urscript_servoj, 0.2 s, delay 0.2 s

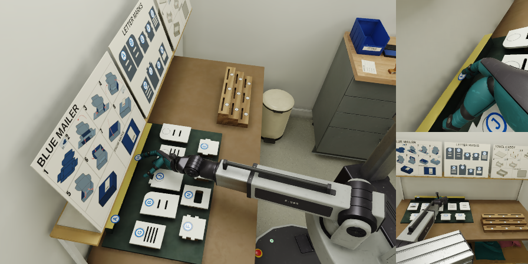R joints 33 81 104 -4 -14 88, 730 -404 80, 92 10 -37, 5 -99 -14, 93, tips 15 -10 122, 24 104 119, 6 105 123, -8 32 78, -18 32 70. Torso joints 546. Base. Camera 676 371 1139, -14 -65 -75, -98 18 3
servoj([0.5724, 1.4161, 0.104, -0.0759, -0.2397, 1.5346])
rq_move(0)
set_thumb([0.015, -0.010, 0.122])
set_index([0.024, 0.104, 0.119])
set_middle([0.006, 0.105, 0.123])
set_ring([-0.008, 0.032, 0.078])
set_little([-0.018, 0.032, 0.070])
set_torso([0.546])
set_base([0.000, 0.000, 0.0000])

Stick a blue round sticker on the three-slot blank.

servoj([0.5903, 1.4697, 0.093, -0.0574, -0.3527, 1.4781])
set_thumb([0.015, -0.010, 0.123])
set_ring([-0.009, 0.031, 0.077])
set_little([-0.018, 0.032, 0.071])
